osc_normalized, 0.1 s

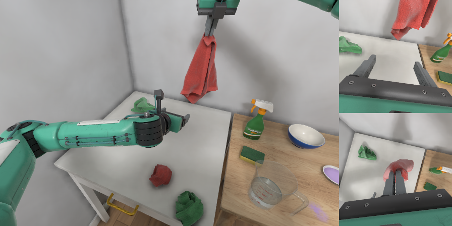R 763 12 1271, 45 11 -89, 25 -97 0, 4. L 617 98 1006, 90 -19 -39, -21 -98 0, 89. Base. Head 12 38. Camera 140 19 1393, 77 16 -62, 21 -98 0

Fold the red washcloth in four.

[0.003, 0.001, 0.000, -0.001, 0.004, -0.036, 0.93, 0.018, -0.016, 0.004, -0.001, -0.029, 0.025, 0.01, 0.000, 0.000, 0.000, 0.000, 0.000]
